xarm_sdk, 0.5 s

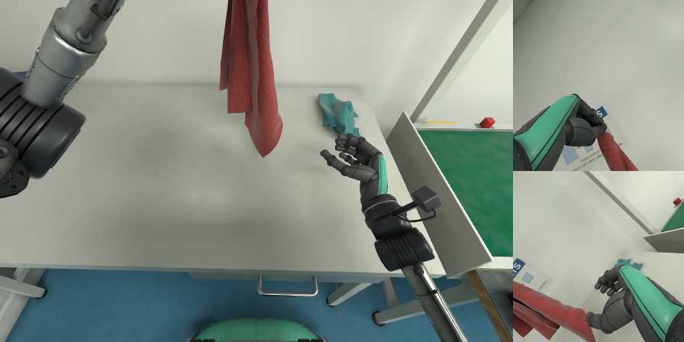R 463 -166 964, 70 72 0, 72 -70 0, 44, tips 15 17 124, 21 77 126, 4 77 125, -13 78 122, -28 80 109. L 589 1 1327, 83 0 -56, -56 0 -83, 0, tips 13 -47 123, 21 -49 125, 3 -51 126, -12 -47 122, -28 -49 110. Base. Head 0 46. Camera 123 0 1314, 62 0 -78, 0 -100 0
right.set_servo_cartesian([463.3, -166.0, 963.8, -24.1, -89.7, -110.1])
right.set_gripper_position(394)
right.move_thumb(14.9, 17.2, 124.5)
right.move_index(21.0, 76.6, 125.5)
right.move_middle(4.1, 76.8, 125.3)
right.move_ring(-12.6, 77.7, 122.0)
right.move_little(-28.0, 79.7, 108.9)
left.set_servo_cartesian([589.1, 0.9, 1326.5, -124.3, -0.2, -90.0])
left.set_gripper_position(0)
left.move_thumb(13.3, -47.0, 123.0)
left.move_index(21.3, -48.9, 125.1)
left.move_middle(3.3, -50.7, 126.0)
left.move_ring(-12.1, -46.7, 122.0)
left.move_little(-27.8, -48.9, 109.6)
base.move(0.0, 0.0, 0.0)
head.move(-0.1, 45.9)

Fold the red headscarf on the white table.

right.set_servo_cartesian([465.1, -158.1, 964.6, -102.2, -89.6, -33.5])
right.set_gripper_position(333)
right.move_thumb(14.9, 22.2, 124.5)
right.move_index(21.0, 73.6, 125.5)
right.move_middle(4.1, 75.8, 125.3)
right.move_ring(-12.6, 72.7, 122.0)
right.move_little(-28.0, 74.7, 108.9)
left.set_servo_cartesian([589.3, 1.0, 1326.8, -124.3, -0.2, -90.0])
left.move_thumb(19.4, -74.6, 107.7)
left.move_index(18.8, -31.9, 116.7)
left.move_middle(4.8, -39.8, 120.4)
left.move_ring(-12.0, -47.5, 122.0)
left.move_little(-27.8, -49.7, 109.6)
base.move(0.0, 0.1, 0.0)
head.move(0.0, 45.9)
